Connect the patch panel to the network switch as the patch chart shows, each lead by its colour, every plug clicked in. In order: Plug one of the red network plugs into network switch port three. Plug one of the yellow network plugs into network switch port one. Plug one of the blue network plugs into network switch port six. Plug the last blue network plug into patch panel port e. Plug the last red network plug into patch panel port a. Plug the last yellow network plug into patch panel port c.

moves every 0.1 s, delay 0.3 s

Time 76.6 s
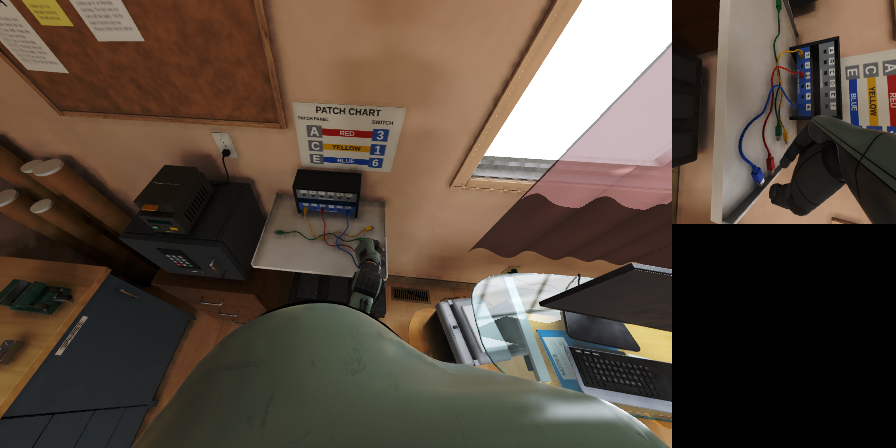C554 R544689350563571530457500590015t519532648i520580650m508552589r487548580e494661228 E485554

R502519501t500501500i500498500
R502517500t500502500i500497500
R500513500t501508498i501492498m500500498r500500498
R499508500t500502500i500499500m500501500r500500501
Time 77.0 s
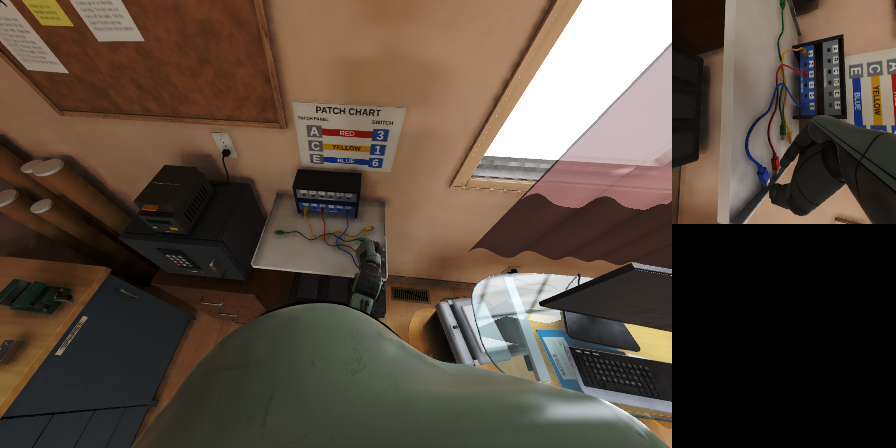C554 R545693350563571530457500590015t519532648i520580650m508552589r487548580e494661228 E485554

R500505500t501504499i501495499m500501500r500500499
Rt500497501i500503501m500500501r500500501
Rt500498501m500500501
Ri499503501
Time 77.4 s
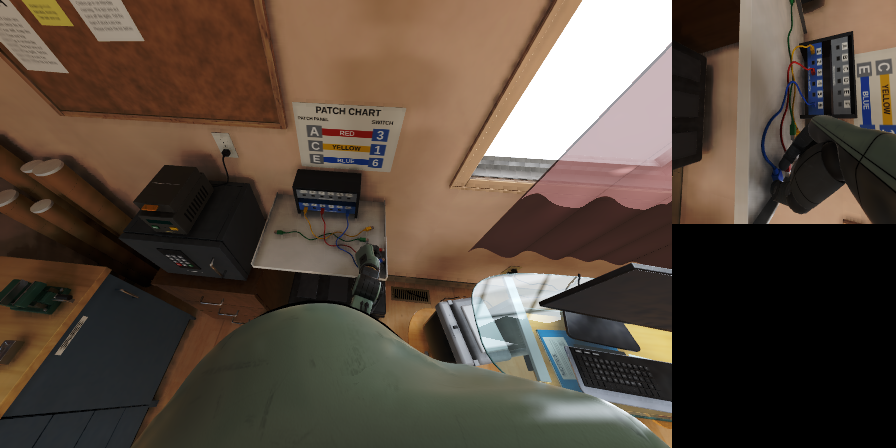C554 R545699350563571530457500590007t520537648i521575649m508552588r487548579e494661228 E485554

Ri499504501
Rt500502500i500501500
Rt500505500i501496500
Rt500505500
Rt500505500i500496500
R500502499499500500500t500504500i501494500
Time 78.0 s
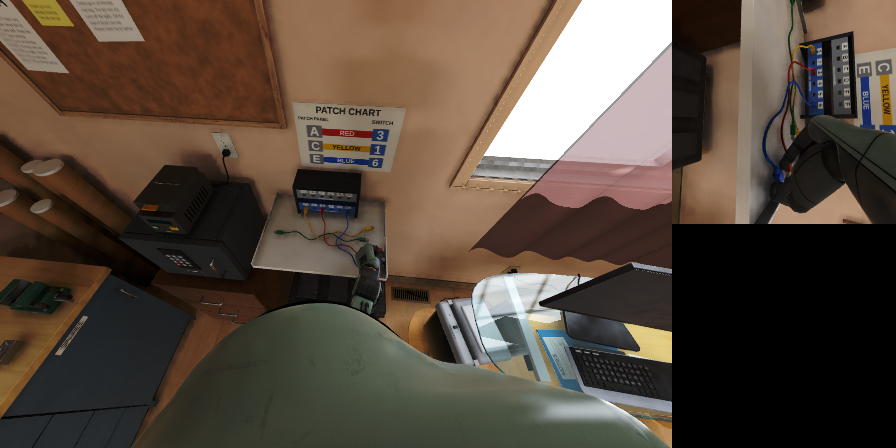C554 R546699351563571531457499590011t519535649i521577650m508553590r487548580e494661228 E485554

Rt500504500i501494500
Rt500505500i501492500
Rt500503499i501493498
Rt501510496i502486495m500500497r500500497
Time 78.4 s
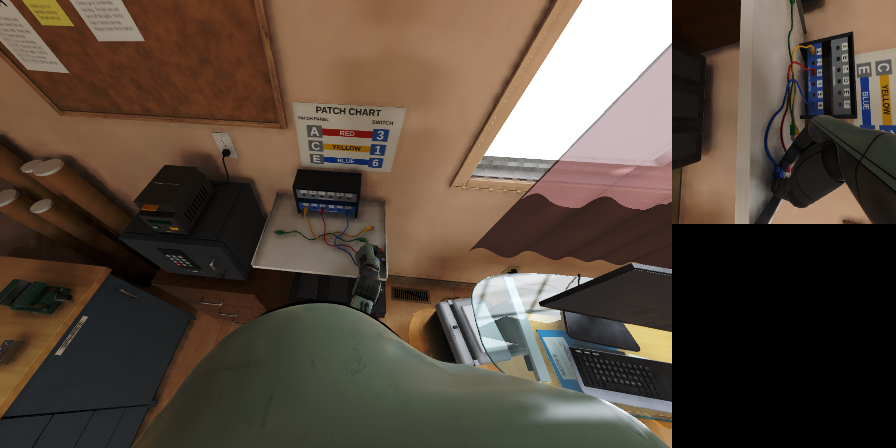C554 R546699351563571531457499590003t520541649i521575651m508553590r487548580e494661228 E485554

Rt502517493i504480492m500500496r500500496
Rt502519493i504480492
Rm500500496r500500497
Ri503480493m500500496r500500497
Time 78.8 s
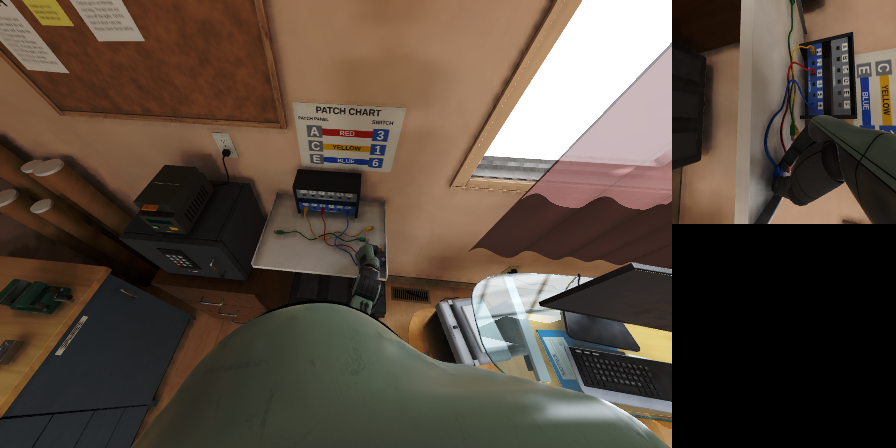C554 R545699351563571531457499590001t519542649i521572651m508553589r487548579e494661228 E485554

Rm500500496r500500497
Rt503518494m500500496r500501497
R501501499m500500496r500501497
R501497498
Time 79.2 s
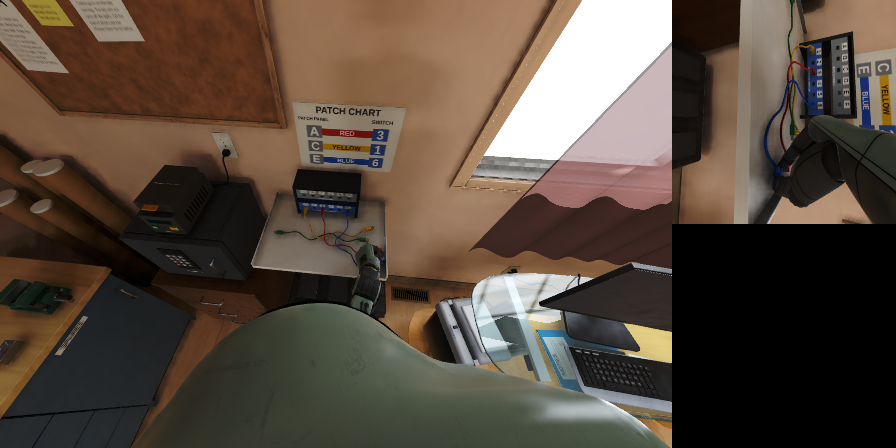C554 R546699351563571531457499590000t519543648i522571650m508553583r487548574e494661228 E485554

R500491498m500500497r500501497
R497480498500499500500t503513496i502486495m500501497
R494473500500497500500t503508498i501491497r500501498
R489476508500492500500r500502499
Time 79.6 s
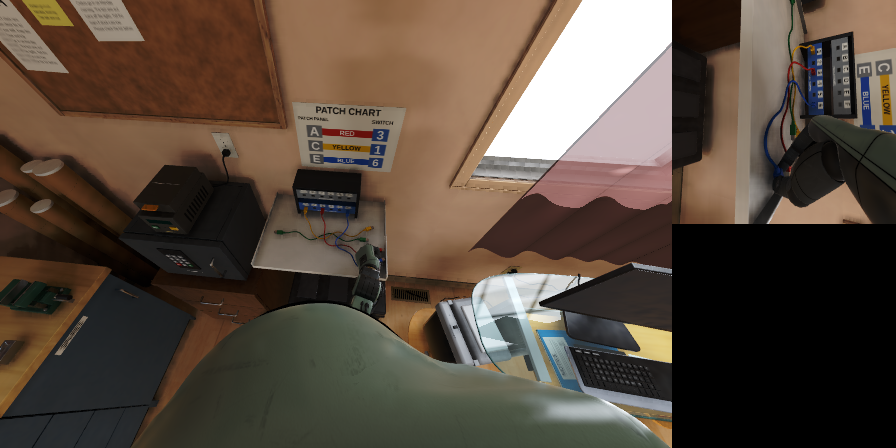C554 R546698350563571530457500590000t519543648i522571651m508553579r487549570e493661228 E485554

R483480517500488500500t502510497i501489496
R479482524501485500500t502513496i502487496
R476483528501483501500t502515495i502485495
R474483529501482501500t503517495i503484495
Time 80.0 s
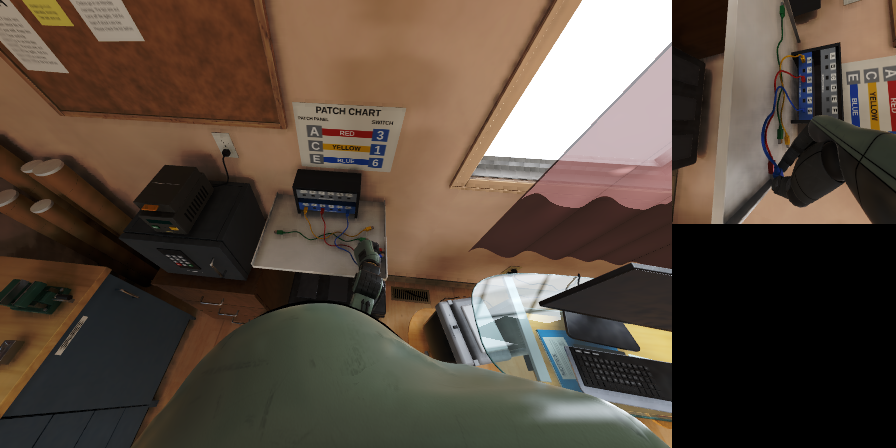C554 R543688351561571535451500587001t520542648i521571650m508554576r487551568e494661229 E485554

R474483530501482501500t503519494i503482494
R475484529500482501500i503481493
R475484529501482501500i503480493
R477484528501482501500
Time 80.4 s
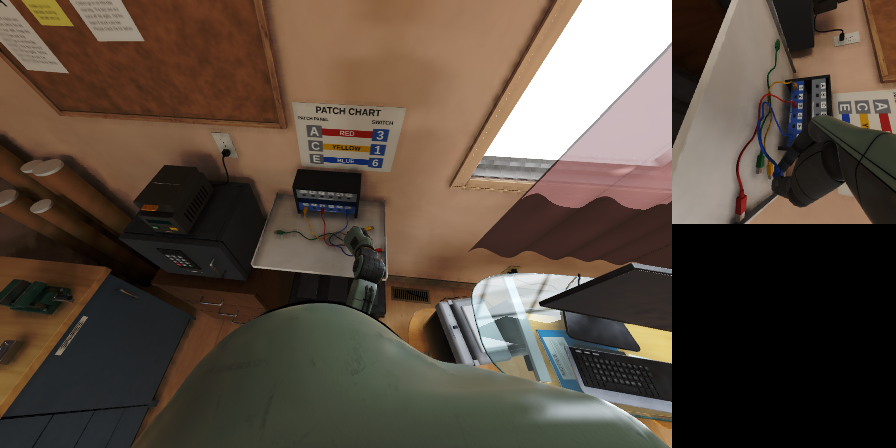C554 R532680363551571549431499572001t520543648i521571650m508554576r487552568e498662239 E485554

R478484526501481501500
R479486524501481501500
R481487523500482501500
R484489521500482501500
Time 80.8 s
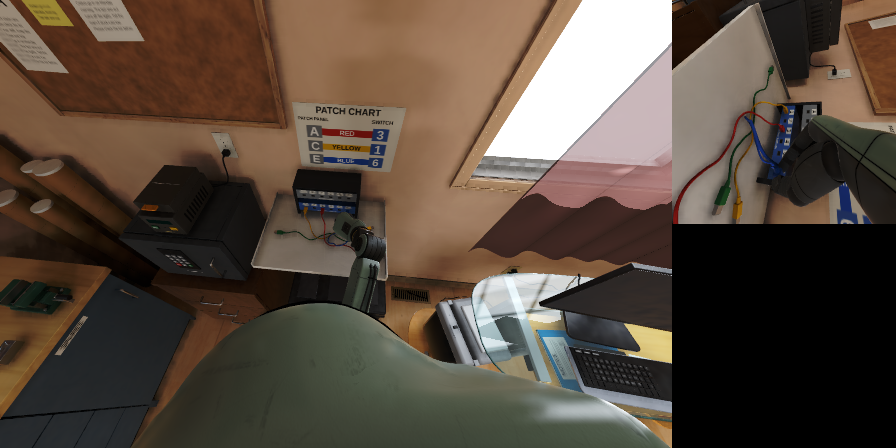C554 R520673377535570562414498551001t520543649i521571650m508554576r487552568e503662253 E485554

R487491519501482501500
R491496520501486501500
R495501522500490501500
R498504519500494501500
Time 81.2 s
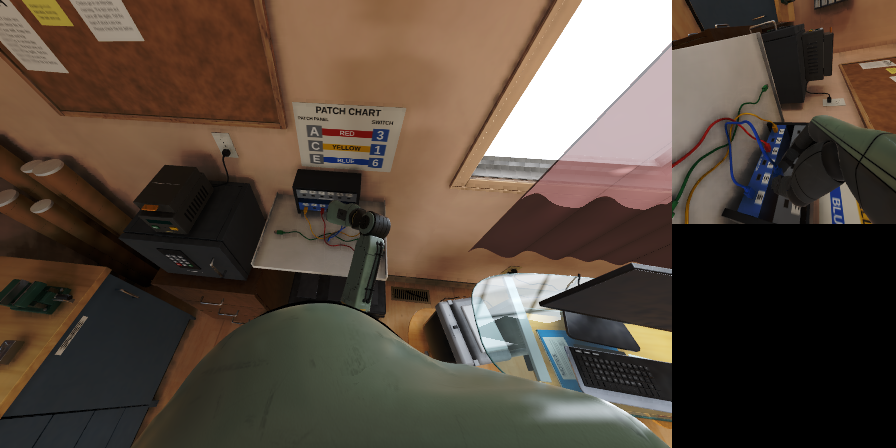C554 R511667387516570570403497525001t520543649i521571650m508554576r487552568e508659268 E485554

R500504514
R501503509t503516494i503484494
R500500505t502511497i501489497r500500499
Rt502509497i501491497
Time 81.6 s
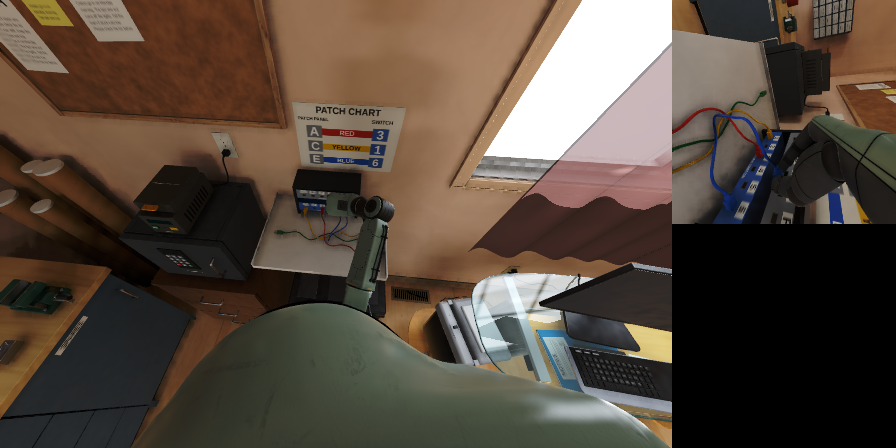C554 R508667397503569572400496509001t520543649i521571650m508554576r487552568e512655280 E485554

hold
hold
hold
hold
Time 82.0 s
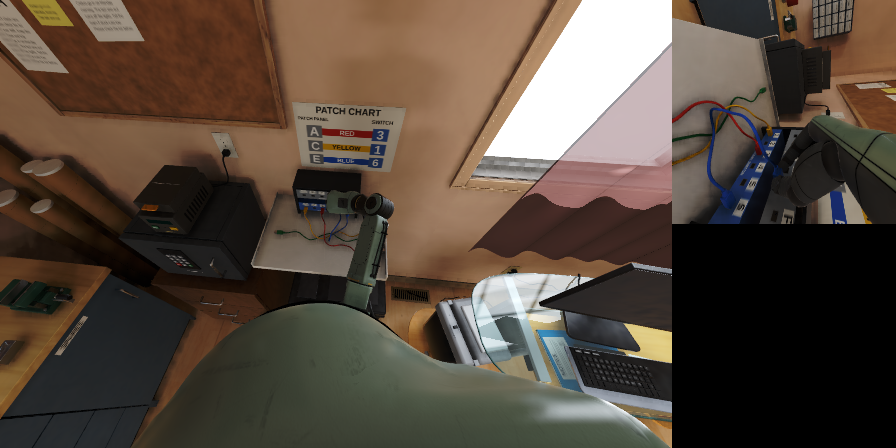C554 R508668399503569572400496508001t520542649i521571651m508554576r487552567e512654282 E485554

hold
R501500503
R501501507
R501500508
R501500507
R501500505
